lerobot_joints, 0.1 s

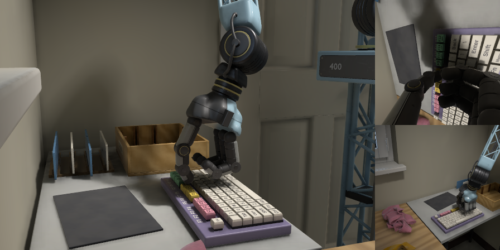R joints 33 47 33 132 -131 33 -49, 630 -60 59, 41 -12 -90, -87 25 -43, 0, tips 0 1 175, 30 14 132, 0 14 132, -30 14 132. Torso joints 535. Base. Camera 1053 587 306, -54 -82 -18, -84 54 0
{"j1.pos": 32.9, "j2.pos": 47.5, "j3.pos": 33.0, "j4.pos": 132.2, "j5.pos": -130.5, "j6.pos": 32.5, "j7.pos": -49.1, "grip.pos": 0, "thumb_x.pos": 0.0, "thumb_y.pos": 0.6, "thumb_z.pos": 175.3, "index_x.pos": 30.3, "index_y.pos": 14.5, "index_z.pos": 132.4, "middle_x.pos": 0.0, "middle_y.pos": 14.3, "middle_z.pos": 132.4, "ring_x.pos": -30.3, "ring_y.pos": 14.1, "ring_z.pos": 132.4, "t1.pos": 534.7, "forward.pos": 0.0, "left.pos": 0.0, "turn_left.pos": 0.0}

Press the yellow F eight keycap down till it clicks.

{"j1.pos": 32.8, "j2.pos": 49.8, "j3.pos": 32.6, "j4.pos": 131.4, "j5.pos": -132.1, "j6.pos": 33.6, "j7.pos": -48.4, "grip.pos": 0, "thumb_x.pos": 0.0, "thumb_y.pos": 0.3, "thumb_z.pos": 176.4, "index_x.pos": 30.3, "index_y.pos": 14.3, "index_z.pos": 132.8, "middle_x.pos": 0.0, "middle_y.pos": 14.7, "middle_z.pos": 132.1, "ring_x.pos": -30.3, "ring_y.pos": 14.4, "ring_z.pos": 132.4, "t1.pos": 534.4, "forward.pos": -0.1, "left.pos": 0.0, "turn_left.pos": 0.0}
